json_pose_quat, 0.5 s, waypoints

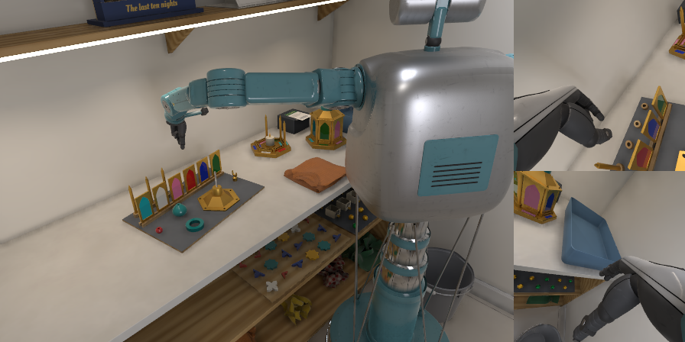R 399 -253 142, 0 0 -100, 100 0 0, 96, tips 15 -12 123, 21 106 124, 4 106 125. L 304 716 195, 5 1 -100, -93 -37 -5, 9, tips 15 -29 124, 16 -64 125, 6 -43 74. Base. Camera -878 512 733, 87 -4 -50, -8 -100 -6
{"right": {"position": [0.399, -0.253, 0.142], "rotation": [0.000, -0.707, -0.707, 0.000], "gripper": 0.096, "thumb": [0.015, -0.012, 0.123], "index": [0.021, 0.106, 0.124], "middle": [0.004, 0.106, 0.125]}, "left": {"position": [0.304, 0.716, 0.195], "rotation": [0.019, -0.826, 0.562, -0.019], "gripper": 0.009, "thumb": [0.015, -0.029, 0.124], "index": [0.016, -0.064, 0.125], "middle": [0.006, -0.043, 0.074]}, "base": [0.000, 0.000, 0.000]}

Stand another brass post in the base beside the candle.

{"left": {"position": [0.258, 0.788, 0.167], "rotation": [0.020, -0.856, 0.517, -0.014], "thumb": [0.015, -0.030, 0.124]}}
